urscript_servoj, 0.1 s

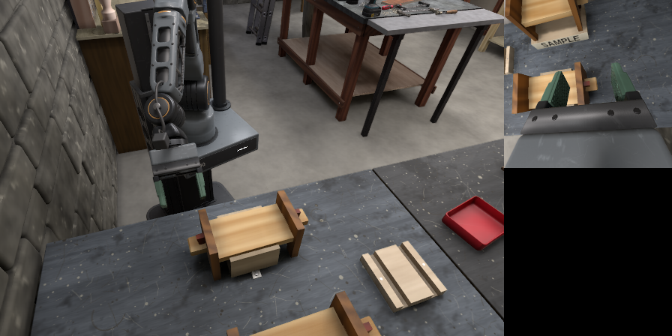R joints 33 0 127 -81 -15 71, 485 -222 228, 80 -23 -56, -27 -96 0, 70. Torso joints 471. Base. Camera 909 -350 715, -59 42 -69, 56 83 3
servoj([0.5786, 0.0071, 2.2160, -1.4119, -0.2542, 1.2397])
rq_move(66)
set_torso([0.471])
set_base([0.000, 0.000, 0.0000])

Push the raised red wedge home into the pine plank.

halt
